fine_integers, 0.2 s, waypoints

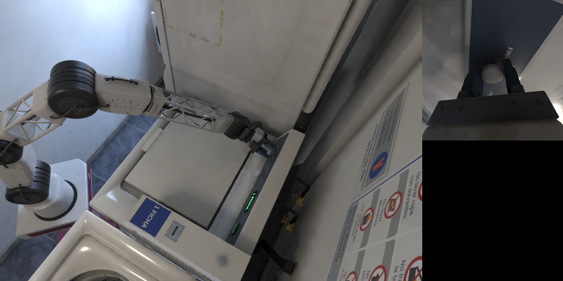R 1048 -162 983, 66 -66 -37, 53 6 84, 38. Camera 645 -640 2007, 14 50 -85, 96 -27 0
104791,-16190,98343,16079,11209,2344,3768

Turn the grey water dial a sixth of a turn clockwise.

104782,-16230,98344,17886,8502,4440,2368
